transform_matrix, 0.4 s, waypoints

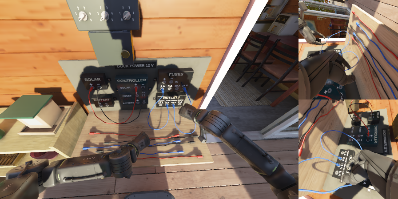R 470 -218 196, 58 -37 -72, 54 84 0, 12, tips 12 22 104, 13 57 105, 5 37 62, -9 34 55, -18 32 50. L 383 24 112, 66 21 -72, -31 95 -1, 12, tips 12 -22 104, 13 -56 105, 6 -37 62, -8 -33 56, -18 -33 50. Base. Camera 133 -5 654, 70 -4 -71, -6 -100 0
right matrix: -0.607 0.540 0.583 0.470 0.389 0.842 -0.375 -0.218 -0.693 -0.001 -0.721 0.196; gripper: 0.012; thumb: 0.012 0.022 0.104; index: 0.013 0.057 0.105; middle: 0.005 0.037 0.062; ring: -0.009 0.034 0.055; little: -0.018 0.032 0.050
left matrix: -0.684 -0.312 0.660 0.383 -0.231 0.950 0.210 0.024 -0.692 -0.009 -0.722 0.112; gripper: 0.012; thumb: 0.012 -0.022 0.104; index: 0.013 -0.056 0.105; middle: 0.006 -0.037 0.062; ring: -0.008 -0.033 0.056; little: -0.018 -0.033 0.050
base: 0.000 0.000 0.000

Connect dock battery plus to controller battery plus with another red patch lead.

right matrix: -0.447 0.785 0.429 0.444 0.564 0.620 -0.546 -0.194 -0.694 -0.002 -0.720 0.114; index: 0.012 0.057 0.105
left matrix: -0.491 -0.731 0.474 0.401 -0.525 0.683 0.509 0.192 -0.695 0.002 -0.719 0.076
